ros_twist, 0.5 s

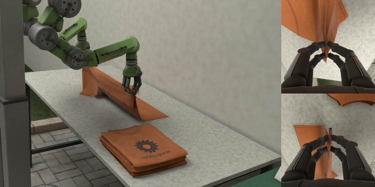R 458 -236 181, 11 -1 -99, -99 10 -11, 1, tips 18 -4 147, 18 13 147, -18 10 148, -18 -6 147. L 523 367 181, 12 -1 -99, -99 11 -12, 3, tips 19 4 147, 18 -14 147, -18 -12 147, -18 6 147. Base. Camera -613 -1524 775, 62 71 -34, 77 -64 8

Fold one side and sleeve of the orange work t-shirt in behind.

right_twist: {linear: {x: 0.099, y: -0.011, z: 0.082}, angular: {x: -0.01, y: -0.11, z: 0.00}}
right_gripper: {position: 0.000}
right_thumb: {thumb_x: 0.000, thumb_y: 0.000, thumb_z: 0.000}
right_index: {index_x: 0.000, index_y: 0.000, index_z: 0.000}
right_middle: {middle_x: 0.000, middle_y: 0.000, middle_z: 0.000}
right_ring: {ring_x: 0.000, ring_y: 0.000, ring_z: 0.000}
left_twist: {linear: {x: 0.098, y: -0.010, z: 0.082}, angular: {x: -0.01, y: -0.10, z: 0.00}}
left_gripper: {position: 0.000}
left_thumb: {thumb_x: 0.000, thumb_y: 0.000, thumb_z: 0.000}
left_index: {index_x: 0.000, index_y: 0.000, index_z: 0.000}
left_middle: {middle_x: 0.000, middle_y: 0.000, middle_z: 0.000}
left_ring: {ring_x: 0.000, ring_y: 0.000, ring_z: 0.000}
cmd_vel: {linear: {x: 0.000, y: 0.000}, angular: {z: 0.000}}
